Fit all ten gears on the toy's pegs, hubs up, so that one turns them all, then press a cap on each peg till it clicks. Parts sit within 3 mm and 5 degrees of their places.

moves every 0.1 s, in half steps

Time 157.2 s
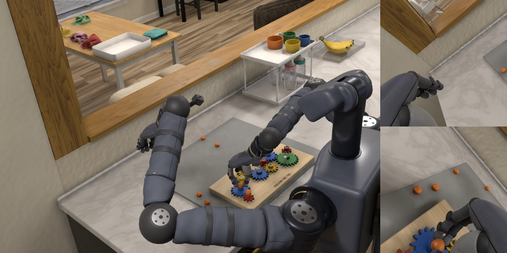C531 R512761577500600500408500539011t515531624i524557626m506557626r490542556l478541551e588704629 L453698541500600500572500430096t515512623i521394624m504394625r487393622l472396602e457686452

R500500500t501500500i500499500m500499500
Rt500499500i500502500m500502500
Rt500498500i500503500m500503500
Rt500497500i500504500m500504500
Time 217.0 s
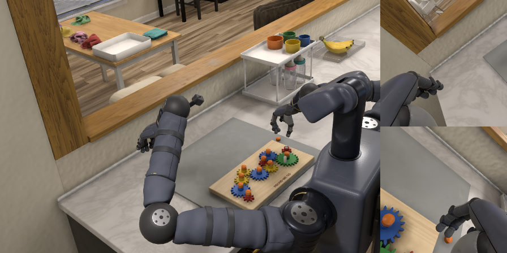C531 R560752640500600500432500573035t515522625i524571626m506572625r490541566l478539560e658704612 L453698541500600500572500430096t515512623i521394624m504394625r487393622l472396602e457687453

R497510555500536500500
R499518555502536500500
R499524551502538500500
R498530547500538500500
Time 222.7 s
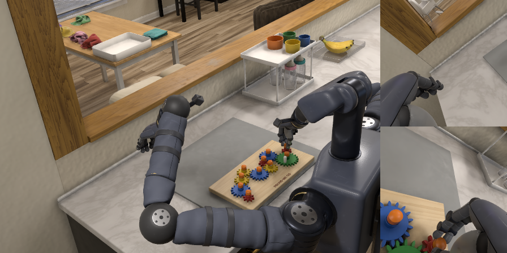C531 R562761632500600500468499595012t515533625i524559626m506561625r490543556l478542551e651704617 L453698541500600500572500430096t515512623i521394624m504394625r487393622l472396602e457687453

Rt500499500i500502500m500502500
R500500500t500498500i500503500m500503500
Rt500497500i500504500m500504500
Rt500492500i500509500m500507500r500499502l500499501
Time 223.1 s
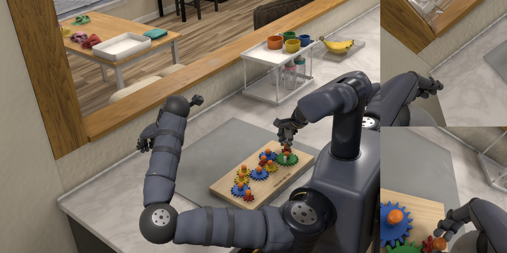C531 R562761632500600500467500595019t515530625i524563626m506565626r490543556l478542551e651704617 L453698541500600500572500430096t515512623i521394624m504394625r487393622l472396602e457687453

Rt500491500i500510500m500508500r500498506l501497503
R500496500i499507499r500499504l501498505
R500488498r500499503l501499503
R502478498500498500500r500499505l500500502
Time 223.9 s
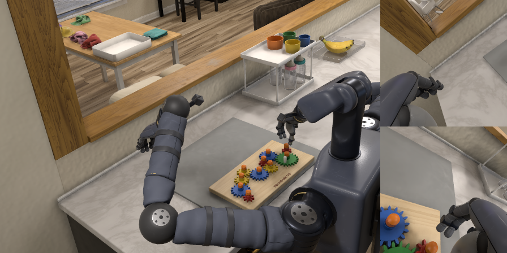C531 R562755631497600504457496590035t515522625i523571625m506572626r490540566l479539558e654704615 L453698541500600500572500430096t515512623i521394624m504394625r487393622l472396602e457687453

R504492497512466511500l500500502
R504492499511464509500
R502492500511464509500l500500501
R502492500512466511500
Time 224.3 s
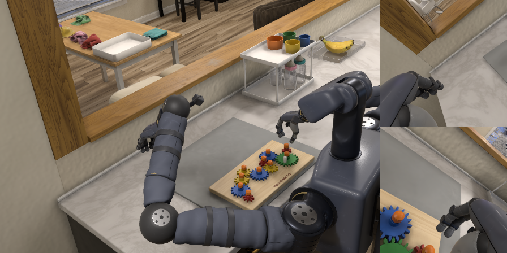C531 R562753632489599510436485575035t515522625i523571625m506572626r490540566l478539559e664703607 L453698541500600500572500430096t515512623i521394624m504394625r487393622l472396602e457687453

R504492497512466511500e539502458
R506492499511466509500
R506492501509472509500
R508496503507480507500
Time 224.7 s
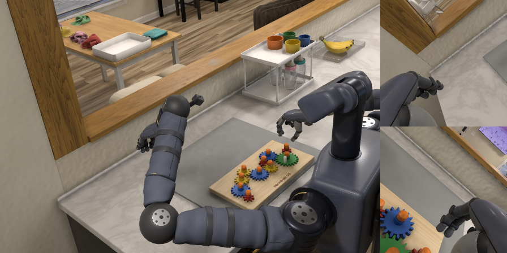C531 R563751632480597514422475558035t515522625i523571625m506572626r490540566l478539559e671702598 L453698541500600500572500430096t515512623i521394624m504394625r487393622l472396602e457686453

R506498501504490503500
hold
hold
hold
Rt504502500i501504501
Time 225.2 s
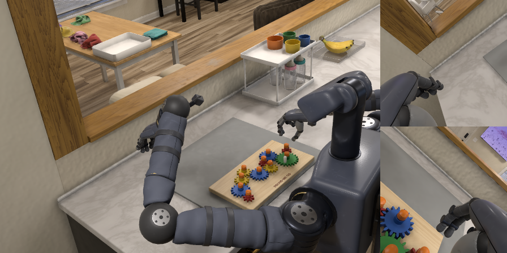C531 R564751632479596515421474555035t515522625i524572625m506572626r490540566l478539559e672701596 L453698541500600500572500430096t515512623i521394624m504394625r487393622l472396602e457686453

Rt528516497i502520500m500512502r500499505l501500502
Rt548536485i503549490m500542501r498509535l500499513
Rt546553468i502556480m499562490r494551553l492522540
Rt519560457i500543477m498557480r493595530l482564536
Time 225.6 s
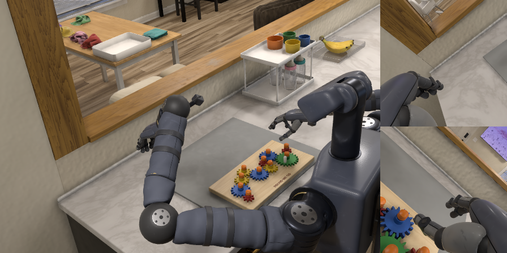C531 R564751632479597515421474555046t570566603i527627612m506626623r486569617l476548592e672701596 L453698541500600500572500430096t515512623i521394624m504394625r487393622l472396602e457686453

Rt493547464i500523481m498538477r495587499l481577512
Rt486527480i500511489r499547482l488558485
Rt491508496i499501499m500505495l497524485
Rt497493506i493478519m499478515r500494504l500506495
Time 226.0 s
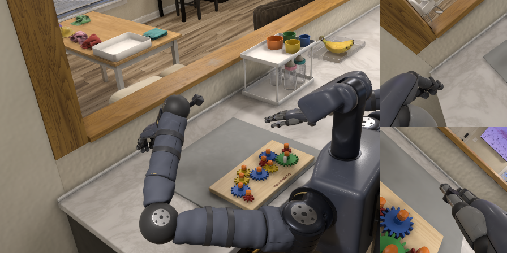C531 R564751632479596515421474555029t559601576i525640601m504650606r483638605l459620588e672702596 L453698541500600500572500430096t515512623i521394624m504394625r487393622l472396602e457686453

Rt493478513i491445530m499428518r502456516l502484510
Rt483465511i493419521m501402483r505414496l510441512
Rt471457500i497436507m503424453r507417458l516423482
Rt473465493m502468455r505454447l513444461
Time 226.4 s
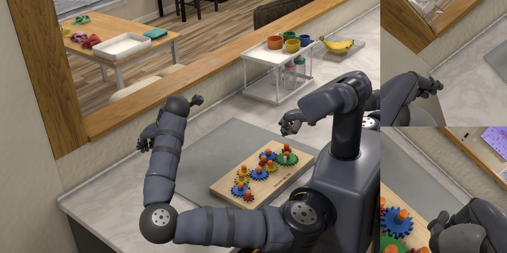C531 R564751632479597515421474555000t535561586i516558627m506546586r489543586l471546587e672702596 L453698541500600500572500430096t515512623i521394624m504394625r487393622l472396602e457686453

Rt482478494i501489498l510480466
Rt491490498i500496499m500499494
Rt496496498i500495498l501500494
R500510500t498498498i500495499
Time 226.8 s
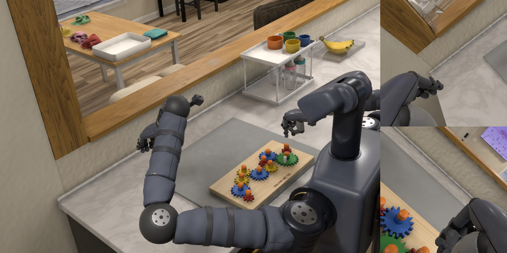C531 R564751632479596515421474555000t522545581i517550625m506543575r490540567l478539562e672702596 L453698541500600500572500430096t515512623i521394624m504394625r487393622l472396602e457686453

R500526500500498500500l500500497
R500534500i501497499
R500530500i500499500
R500524500
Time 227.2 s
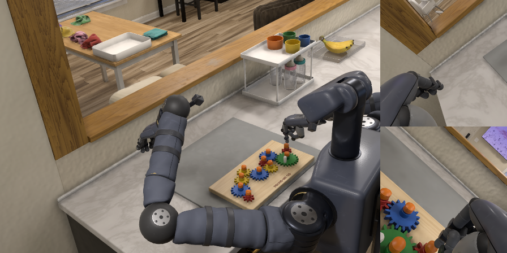C531 R564758632478597515420474555000t521544580i517548624m506543575r490540567l478539560e672702597 L453698541500600500572500430096t515512623i521394624m504394625r487393622l472396602e457686453

R500524500
R500524500
R502534500
R502538502
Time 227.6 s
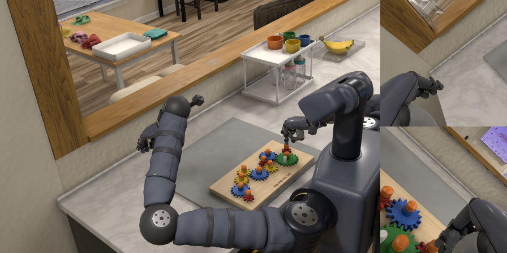C531 R563759632477596517421471554000t521544580i517549625m506543575r490540567l478539560e671702598 L454698540500600501572501430096t515512623i521394624m504394625r487393622l472396602e457686453

R502542502
R501544504
R501544504
hold
hold
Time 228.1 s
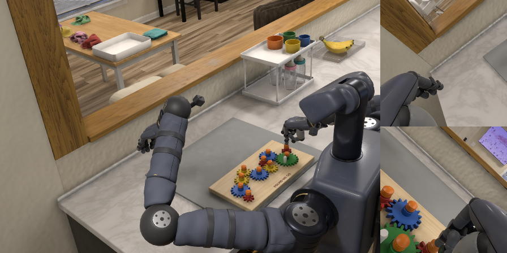C531 R563759631476595518421470554000t521544580i517549625m506543575r490540567l478539560e671702598 L454698539500600501572501430096t515512623i521394624m504394625r487393622l472396602e457687453

R501528504
R501514504
R499498504i501497499
R500486498496498497500
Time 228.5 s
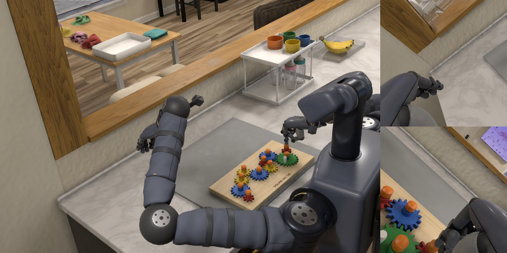C531 R563759632478596515421473555000t521544580i517548625m506543575r490540567l478539560e671702598 L453698541500600500572500430096t515512623i521394624m504394625r487393622l472396602e457687452

R499478474498486498500i500498499e509494489
R495478448500472500500i499500500
R493490436502466500500i500501501
R492502443500468500500
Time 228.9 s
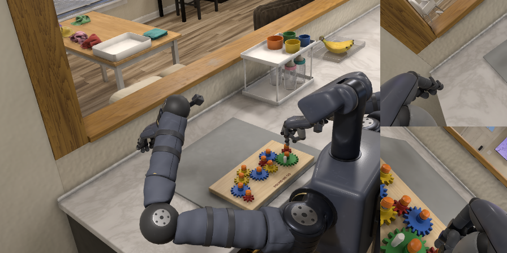C531 R563755623476596511413474541000t521544580i517548624m506543575r490540567l478539560e673699595 L453698540500600500572500430096t515512623i521394624m504394625r487393622l472396602e458687453

R495512464498480500500
R498518488500492500500
R500522498500498500500
R500524500
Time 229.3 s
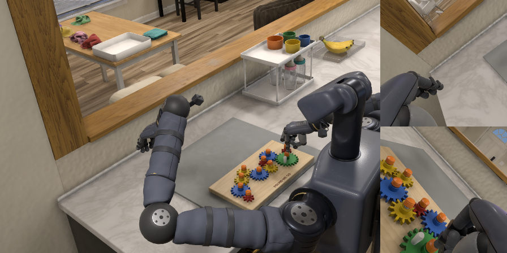C531 R562758618475596509409474532000t521544580i518546624m506543575r490540567l478539560e673698596 L453698541500600500572500430096t515512623i521394624m504394625r487393622l472396602e457687453

R502526500
R502534502i499502501
R502538502
R503542504i499503501
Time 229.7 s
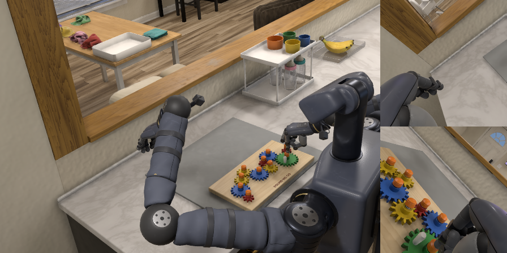C531 R562759618473596510410471532000t521544580i517547624m506543575r490540567l478539560e673698596 L454698540500600501572501430096t515512623i521394624m504394625r487393622l472396602e457687453

hold
Ri499503501
hold
hold
R501528506i499503501
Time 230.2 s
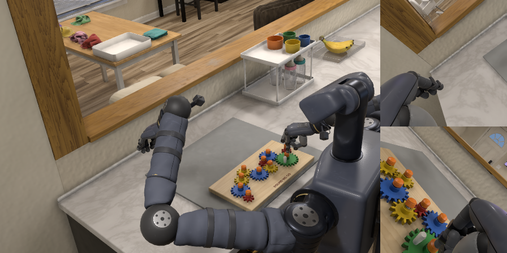C531 R562759618472596510410470532000t521544580i517547624m506543575r490540567l478539560e673699595 L454698540500600501572501430096t515512623i521394624m504394625r487393622l472396602e457687453

R501514506
R499500506
R497488506i499503501e496500503
R479480511500502498500e487512520
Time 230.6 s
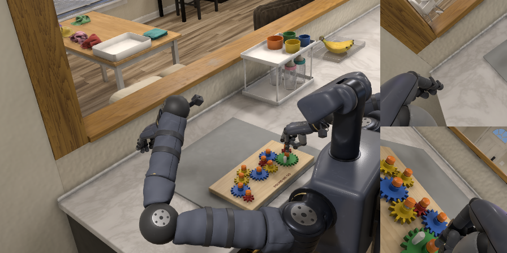C531 R562758618475597508409474533000t521544580i517549625m506543575r490540567l478539560e672698595 L453698541500600500572500430096t515512623i521394624m504394625r487393622l472396602e458687453

R460480516500504500500i500499500
R446488521500504500500
R441496524500504500500
R444502522500506500500i500499500
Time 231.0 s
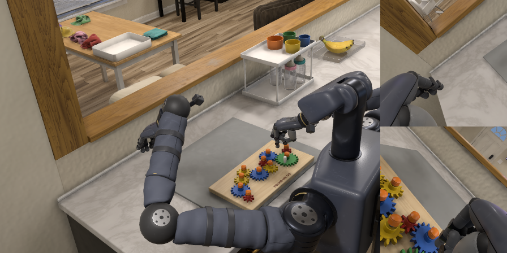C531 R551755622476597509410474535000t521544580i517548625m506543575r490540567l478539560e664702606 L453698541500600500572500430096t515512623i521394624m504394625r487393622l472396602e457687453

R456506518502506500500
R475510509
R490516503
R498522500
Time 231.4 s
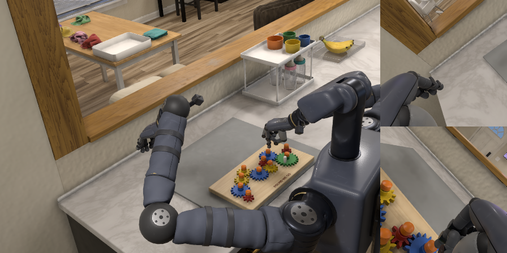C531 R545757625476597510411474537000t521544580i517547624m506543575r490540567l478539560e658703612 L453698541500600500572500430096t515512623i521394624m504394625r487393622l472396602e457687453

R500526502
R502530502
R502540502i500502501
R504542503
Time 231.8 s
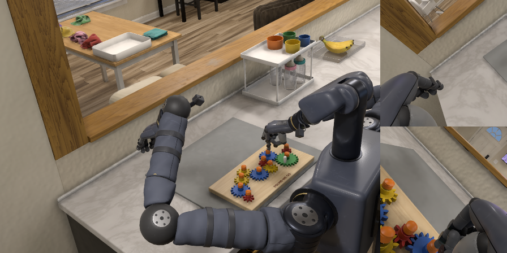C531 R545759625474596512411471536000t521544580i517547624m506543575r490540567l478539560e657703612 L454698540500600501572501430096t515512623i521394624m504394625r487393622l472396602e457686453

R505546505i500502501
hold
R501546506
R501546506i500502501
Ri499503501
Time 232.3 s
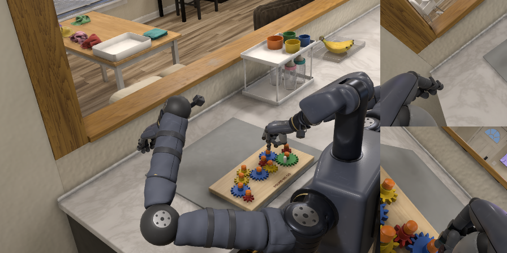C531 R545759625473595512412470536000t521544580i517547624m506543575r490540567l478539560e658703612 L454698540500600501572501430096t515512623i521394624m504394625r487393622l472396602e457687453

R503544506
R501532506
R501516508
R499500508i500501500
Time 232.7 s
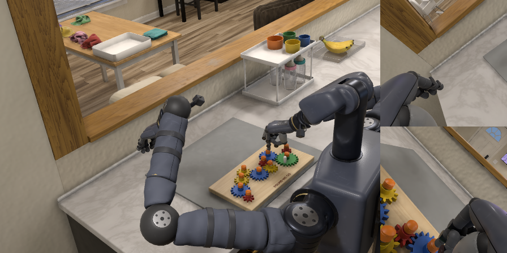C531 R545759625474596511411472537000t521544580i517549625m506543575r490540567l478539560e658703612 L454698540500600501572501430096t515512623i521394624m504394625r487393622l472396602e457687452

R498486502497500496500
R489480481500494498500i500501500
R480480458500488500500i500498500
R475490449500486500500i500497499
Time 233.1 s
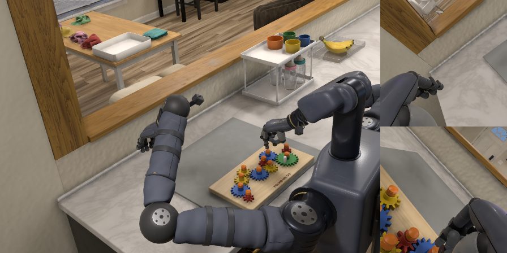C531 R543756621475597509409474533000t521544580i517549625m506543575r490540567l478539560e656703613 L453698541500600500572500430096t515512623i521394624m504394625r487393622l472396602e457687453

R474502453500488500500
R482512472500492500500i500500501
R495518491i500500501
R502522500i500501500
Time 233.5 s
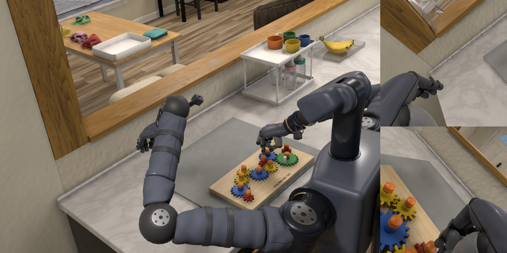C531 R539757615475597508408474528000t521544580i517547624m506543575r490540567l478539560e653704616 L453698541500600500572500430096t515512623i521394624m504394625r487393622l472396602e457687453

R502526500
R502530500
R503538504i499504502
R503544504
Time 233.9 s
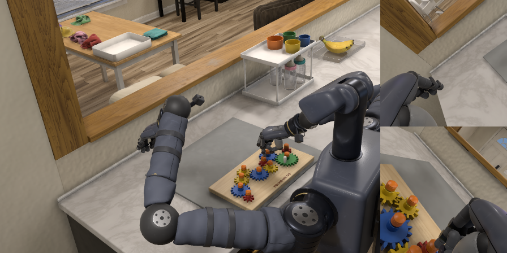C531 R539759614473596509408471527000t521544580i517547624m506543575r490540567l478539560e653704616 L454698540500600501572501430096t515512623i521394624m504394625r487393622l472396602e457686453

R503546506i499503501
R501548506i500501500
Ri500501500
Ri499503501
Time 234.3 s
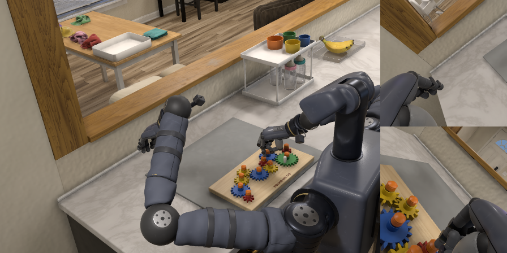C531 R539759614471595509408470527000t521544580i517546624m506543575r490540567l478539560e653704616 L454698540500600501572501430096t515512623i521394624m504394625r487393622l472396602e457687453

Ri499505502
R503544506
R503532506i499503501
R499516506i500501500
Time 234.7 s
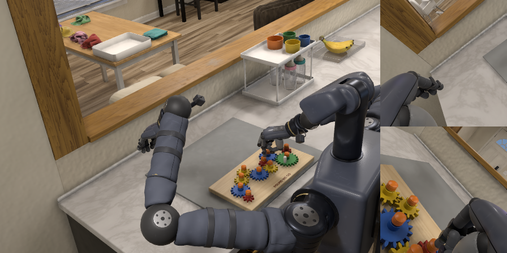C531 R540759614472596509408471527000t521544580i517548625m506543575r490540567l478539560e653704616 L454698540500600501572501430096t515512623i521394624m504394625r487393622l472396602e457687453

R497502506i500501500
R500488502i500503501
R512480484500492498500i499504501
R522478467500482500500i500499500
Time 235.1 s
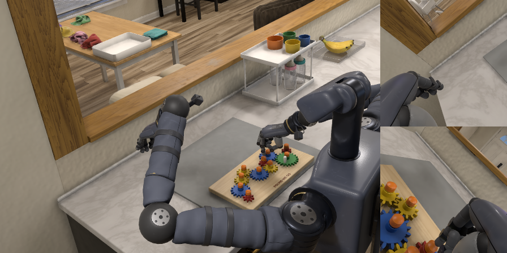C531 R540757614475597507407474526000t521544580i517550625m506543575r490540567l478539560e654704615 L453698541500600500572500430096t515512623i521394624m504394625r487393622l472396602e457687453

R525490458500478500500
R522502465500480500500
R511512478500488500500
R505518491
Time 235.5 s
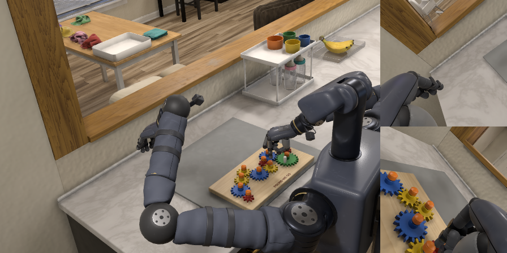C531 R544756606474596504404474513000t521544580i517548625m506543575r490540567l478539560e658702611 L453698541500600500572500430096t515512623i521394624m504394625r487393622l472396602e457687453

R502524498
R500526500
R502528502500500498500
R503534504
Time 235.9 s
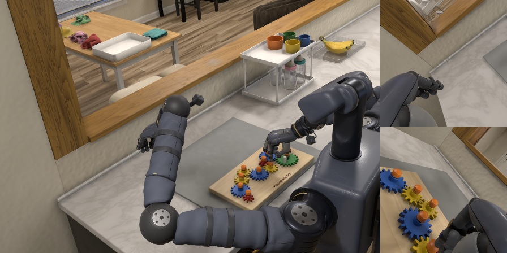C531 R544759606473596504405472512000t521544580i517548625m506543575r490540567l478539560e658702612 L454698540500600501572501430096t515512623i521394624m504394625r487393622l472396602e457686453

R503540504
R503542506
R503542506
hold
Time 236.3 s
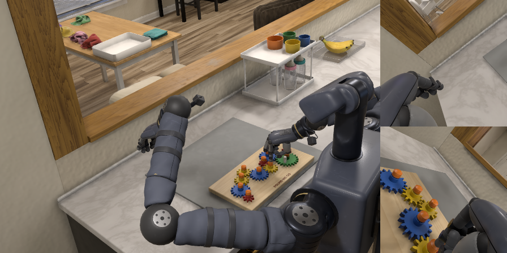C531 R544759606471596505405471512000t521544580i517549625m506543575r490540567l478539560e658702612 L454698540500600501572501430096t515512623i521394624m504394625r487393622l472396602e457687453

hold
R501528506
R501514506i500498499
R501500506e500506500
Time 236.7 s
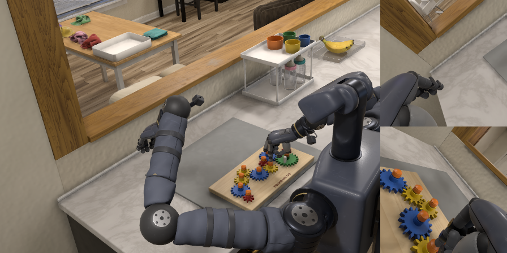C531 R544759606473596504405473513000t521544580i517549625m506543575r490540567l478539560e658702611 L453698540500600500572500430096t515512623i521394624m504394625r487393622l472396602e457687453

R496486503e500506502
R478478487500498498500i500499500
R458478469500494500500
R447492463500492500500
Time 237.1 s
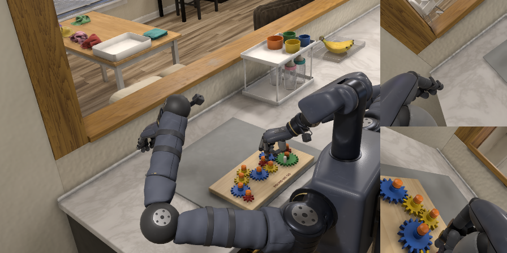C531 R539755602474597502404474510000t521544580i517548625m506543575r490540567l478539560e654704615 L454698541500600500572501430096t515512623i521394624m504394625r487393622l472396602e458687453

R447504467500494500500
R467512480500496500500e457506528
R489518491e481500511
R502520498e494500503
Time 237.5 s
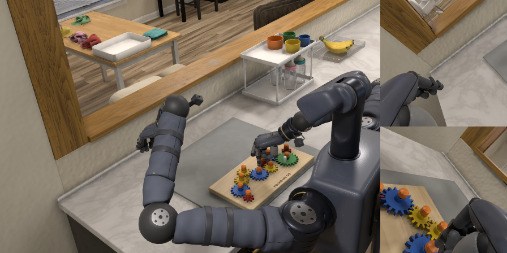C531 R533758598474597502404474508000t521544580i517548625m506543575r490540567l478539560e644706621 L453698541500600500572500430096t515512623i521394624m504394625r487393622l472396602e457686453

R504526499
R502528502
R503536504
R503540506
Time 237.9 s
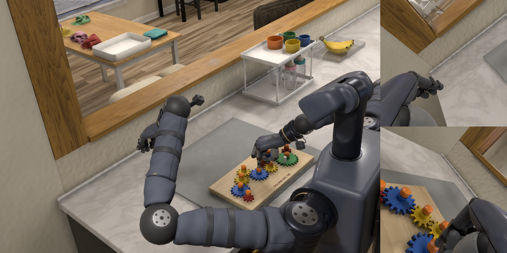C531 R533759598472596503404471507000t521544580i517549625m506543575r490540567l478539560e644706621 L454698540500600501572501430096t515512623i521394624m504394625r487393622l472396602e457686453

R503544506
hold
hold
hold
R501528506
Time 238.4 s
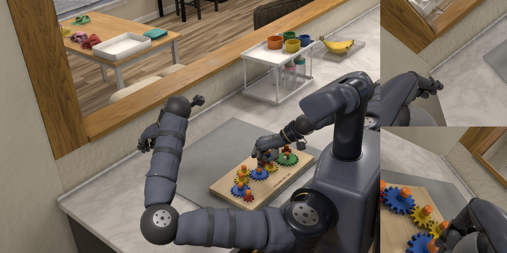C531 R533759598471596503405471507000t521544580i517549625m506543575r490540567l478539560e645707621 L454698540500600501572501430096t515512623i521394624m504394625r487393622l472396602e457687452

R503514506
R501498506i500497499
R497486506i501497499
R473478512500504498500
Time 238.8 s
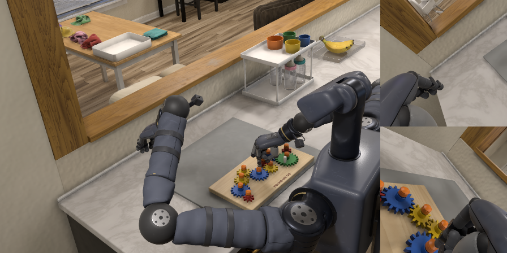C531 R532758599474597502404474508000t521544580i517547624m506543575r490540567l478539560e645706621 L453698541500600500572500430096t515512623i521394624m504394625r487393622l472396602e457687453

R449480513500506500500i500501500
R437492514500506500500
R442502516502506500500e439504524
R463512511i500499500
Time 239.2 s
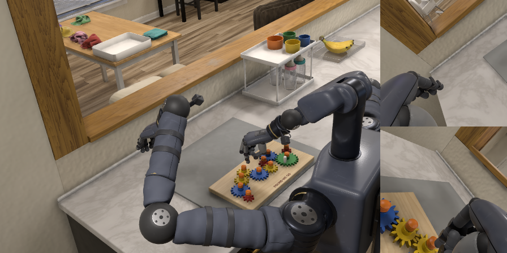C531 R521756602475597503404474512000t521544580i517548624m506543575r490540567l478539560e632708626 L453698541500600500572500430096t515512623i521394624m504394625r487393622l472396602e457686453

R486516504500502500500i500498500
R500522502i500499500
R504526499i500501500
R502532502
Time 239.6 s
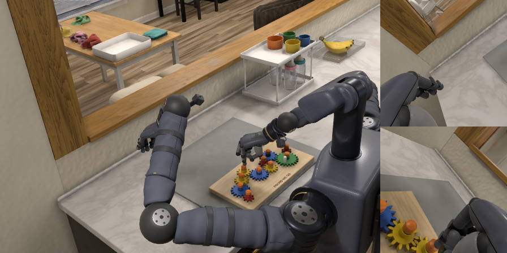C531 R519759603474596503404473513000t521544580i517546624m506543575r490540567l478539560e630709627 L454698541500600500572501430096t515512623i521394624m504394625r487393622l472396602e457686453

R503540504
R503544504i500501500
R501548506i499504501
hold
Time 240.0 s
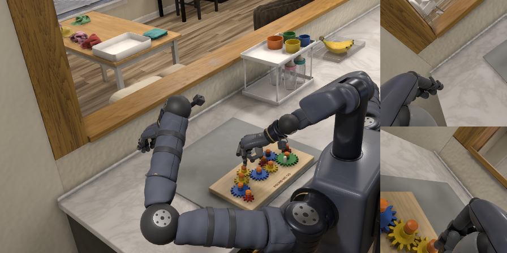C531 R519759603471596504405471512000t521544580i518545623m506543575r490540567l478539560e630709627 L454698540500600501572501430096t515512623i521394624m504394625r487393622l472396602e457686452

Ri499505502
hold
Ri499505502
R501546506
R501532506i499505502
